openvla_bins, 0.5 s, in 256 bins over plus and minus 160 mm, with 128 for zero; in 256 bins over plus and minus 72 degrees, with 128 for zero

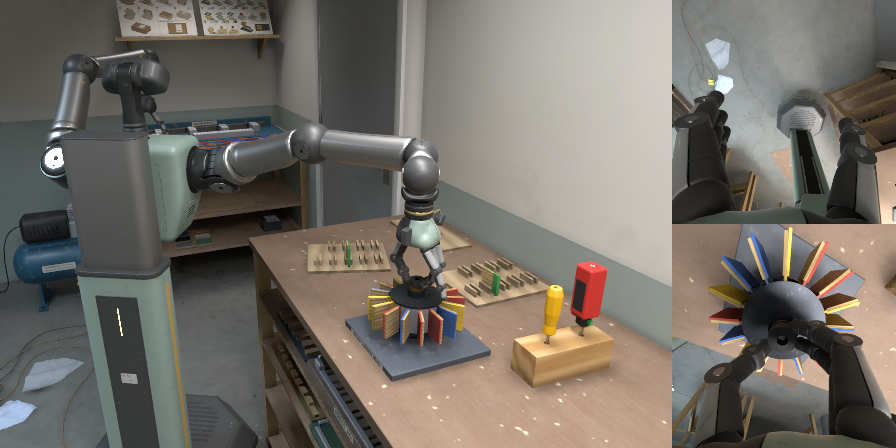R 171 119 1171, 1 93 36, 79 21 -57, 24, tips 0 -22 145, 23 15 145, 0 19 146, -23 78 145. L -721 -343 2082, 1 93 36, 99 3 -11, 126, tips 0 76 145, 23 -74 147, 0 -74 147, -23 -74 147. Base. Camera 678, -1 -94 -35

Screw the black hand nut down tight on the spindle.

127 128 128 128 141 133 17 128 128 128 128 128 128 128 128 128 128 128 128 128 128 128 128 128 128 255 128 128 128 128 128 128 128 128 128 128 128 128 128 128 128
